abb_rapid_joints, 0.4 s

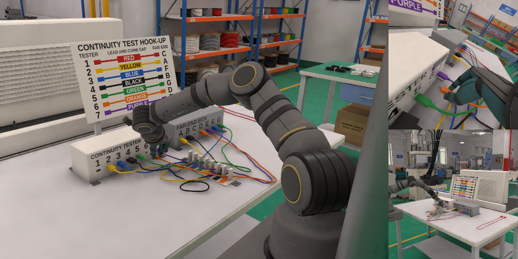R joints 32 61 47 78 87 -69 -38, 621 -129 38, 35 -1 -94, -3 -100 0, 1, tips 14 29 105, 13 49 105, 5 37 53. Torso joints 513. Base. Camera -122 526 525, 62 -69 -37, -74 -68 3
MoveAbsJ [32.2,61.3,47.1,78.1,87.0,-68.6,-38.2], vmax, fine, tool0;
g_MoveTo 1.2;
Set_thumb [14.1,29.4,104.7];
Set_index [13.3,49.0,105.4];
Set_middle [5.1,37.4,52.7];
Set_torso [512.6];
Set_base [0.0,0.0,0.0];

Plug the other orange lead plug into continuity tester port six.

MoveAbsJ [31.5,61.9,46.1,77.5,83.4,-65.1,-36.1], vmax, fine, tool0;
g_MoveTo 0.0;
Set_thumb [15.3,39.9,101.5];
Set_index [15.3,38.8,102.1];
Set_middle [5.0,37.5,52.7];
Set_base [0.0,0.2,0.0];
